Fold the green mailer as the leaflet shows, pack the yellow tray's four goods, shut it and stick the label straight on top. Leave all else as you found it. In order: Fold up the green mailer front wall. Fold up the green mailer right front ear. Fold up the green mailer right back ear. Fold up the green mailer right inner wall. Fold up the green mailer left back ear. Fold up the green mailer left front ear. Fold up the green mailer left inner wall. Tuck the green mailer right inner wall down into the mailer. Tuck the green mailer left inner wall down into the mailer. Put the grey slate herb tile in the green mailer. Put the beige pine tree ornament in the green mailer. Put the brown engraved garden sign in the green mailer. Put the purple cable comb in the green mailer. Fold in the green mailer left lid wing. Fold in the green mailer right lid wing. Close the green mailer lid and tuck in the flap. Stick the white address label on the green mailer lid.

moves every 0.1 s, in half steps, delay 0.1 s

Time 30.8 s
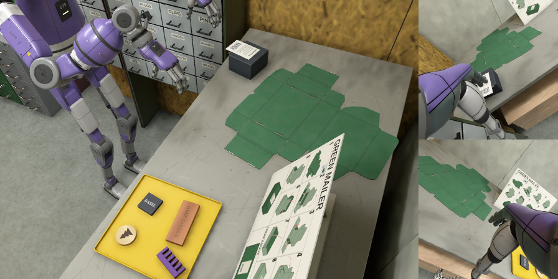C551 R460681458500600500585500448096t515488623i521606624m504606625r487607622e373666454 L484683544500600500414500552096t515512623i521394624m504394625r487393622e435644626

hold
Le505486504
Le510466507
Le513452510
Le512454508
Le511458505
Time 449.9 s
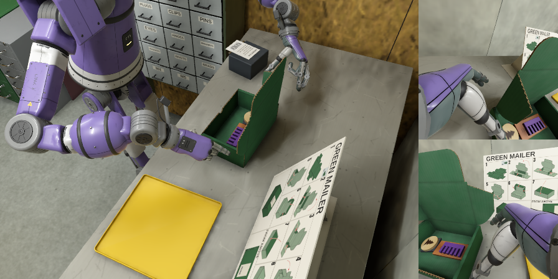C551 R491696402535576554583501445070t514489623i515603624m506543575r490540566e378662390 L551691467450570449420486559096t515513623i524394624m506393626r490460566e519629566

R519494478507498499500 L474512508504494491500
R521496479505498498500 L476512509504494491500e497474507
R519498478 L474510508504494491500e498474505
R518498480504500500500 L474512510505494494500e499474502
R521498479504500500500 L468514507505496494500e498484504
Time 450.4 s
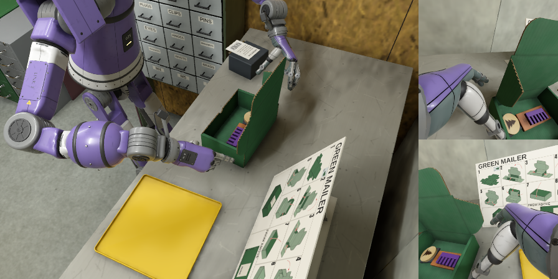C551 R494693394537571560584501446070t515488623i515603624m506543575r490540566e381661389 L545694470458576450417490554096t515513623i524394624m506393626r490460566e518622569

R533494476505498498500 L465514504507494490500e492516518
R547496473504496500500 L463520505508492486500e487546529
R553500471504496500500 L469522506509492484500e486556526
R564496465504498500500 L472522498516494483500e496544505
R582494456506496501500 L479528484524496480500
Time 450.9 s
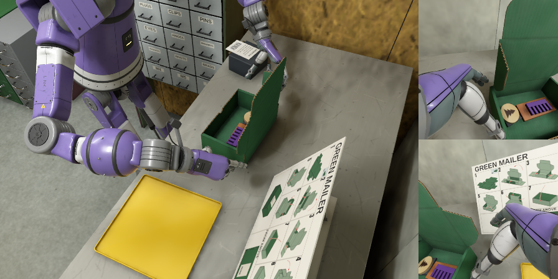C551 R504692388536568564586503449070t515488623i515603624m506543575r490540566e394665389 L536699472469583453413495549096t515513623i524394624m506393626r490460566e516627573

R586498460508494502500 L485526480523498484500
R582502478510494498500 L494514489512500492500
R565510508512494497500
R545518536512494497500
R526518538510496498500
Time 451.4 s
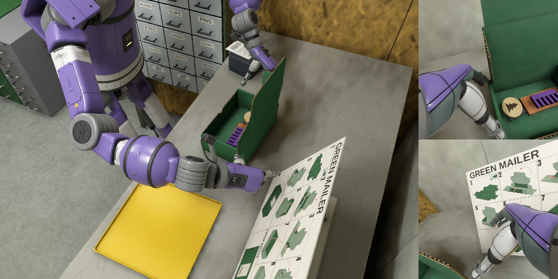C551 R524692382533561573589507454070t515488623i515603624m506543575r490540566e421665393 L533703469479591465411497546096t515513623i524394624m506393626r490460566e518631568

hold
R501504503
hold
hold
hold
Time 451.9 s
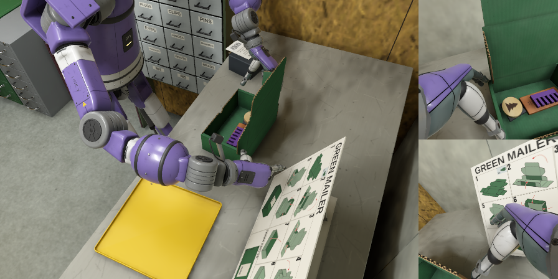C551 R527694387532557576590508456070t515488623i515603624m506543575r490540566e424666395 L533703469479591465412497547096t515513623i524394624m506393626r490460566e518631568

hold
hold
L499500502
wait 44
L496512494
L493524490
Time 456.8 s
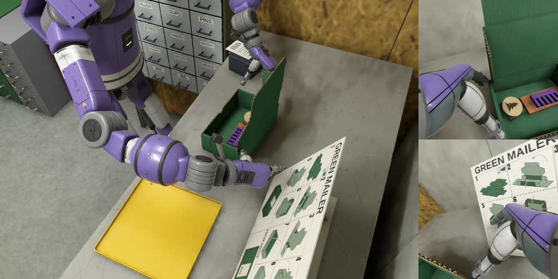C551 R527694387532557576590508456070t515488623i515603624m506543575r490540566e424666395 L533703470479591465412497547096t515513623i524394624m506393626r490460566e518631568

L495528491
L497524497
L498524499
L500522500t500499500
L497522501
